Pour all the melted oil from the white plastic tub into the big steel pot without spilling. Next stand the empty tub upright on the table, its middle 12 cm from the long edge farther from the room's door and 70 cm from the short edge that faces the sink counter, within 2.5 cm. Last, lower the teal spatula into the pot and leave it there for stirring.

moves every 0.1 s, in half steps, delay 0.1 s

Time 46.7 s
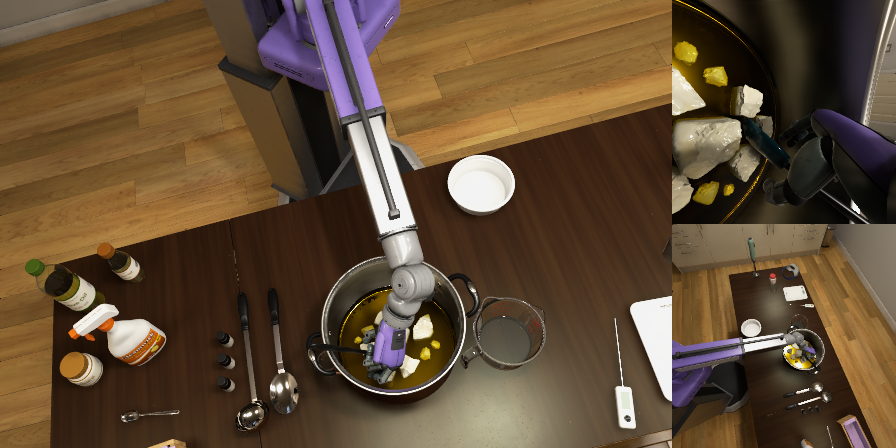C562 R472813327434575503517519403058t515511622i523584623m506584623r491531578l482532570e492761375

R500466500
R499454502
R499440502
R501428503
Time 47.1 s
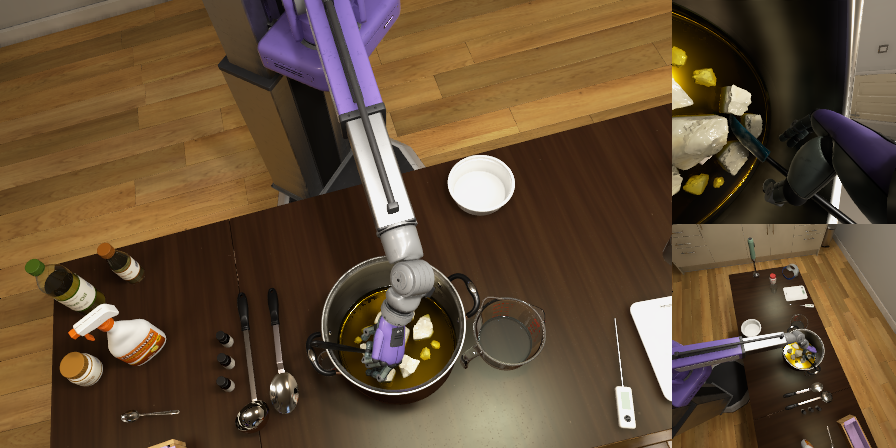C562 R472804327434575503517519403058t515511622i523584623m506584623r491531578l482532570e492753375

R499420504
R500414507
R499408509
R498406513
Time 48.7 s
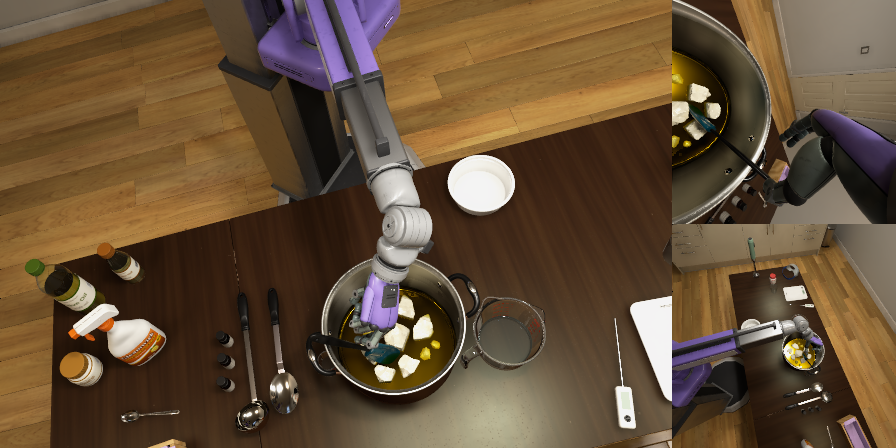C562 R472763332434575503516519403058t515511622i523584623m506584623r491531578l482532570e491718381

hold
hold
hold
hold
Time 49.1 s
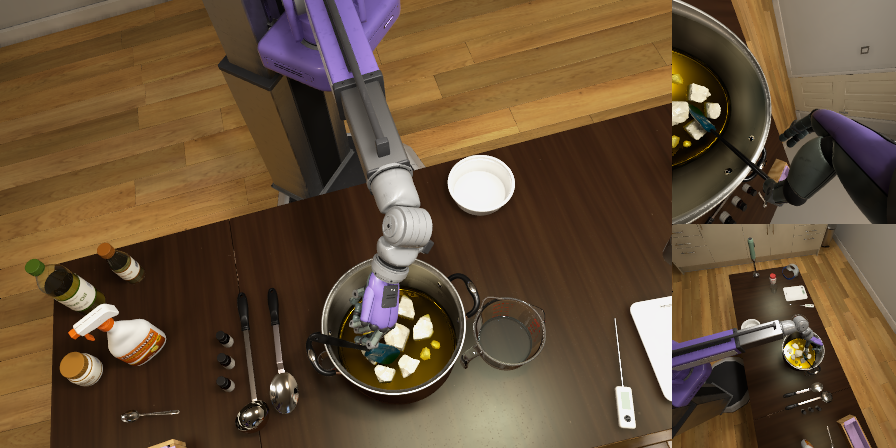C562 R472763332434575503516519403058t515511622i523584623m506584623r491531578l482532570e491718381

hold
hold
hold
hold
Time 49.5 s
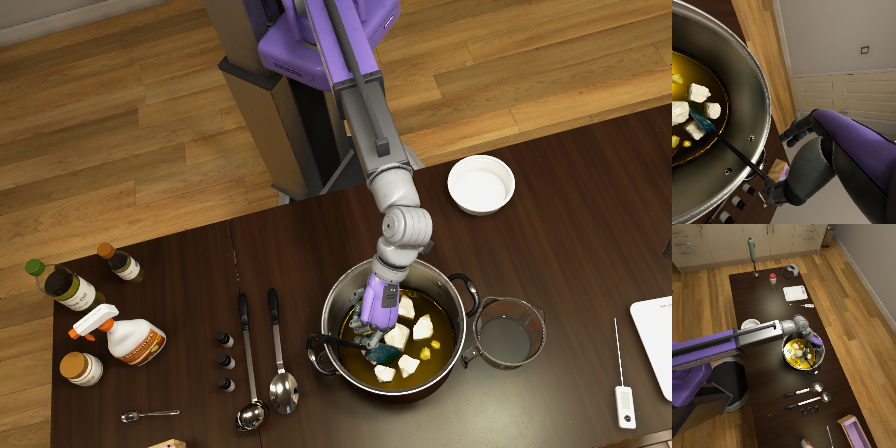C562 R472763332434575503516519403058t515511622i523584623m506584623r491531578l482532570e491718381

hold
hold
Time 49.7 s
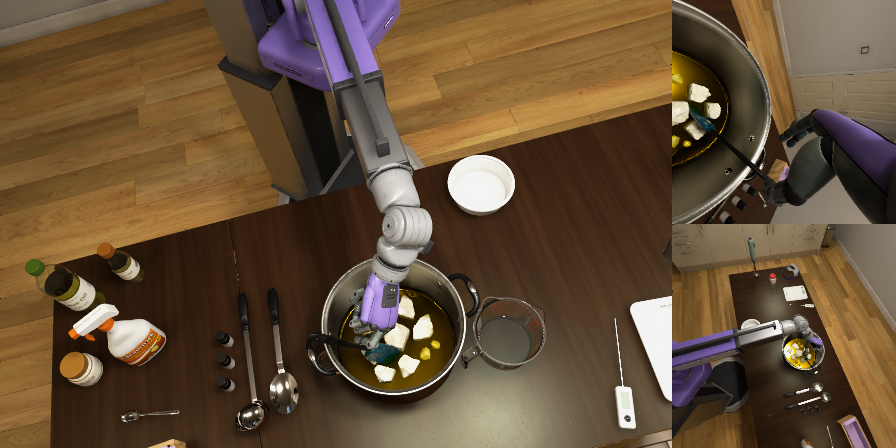C562 R472763332434575503516519403058t515511622i523584623m506584623r491531578l482532570e491718381

hold
hold
hold
hold
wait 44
done
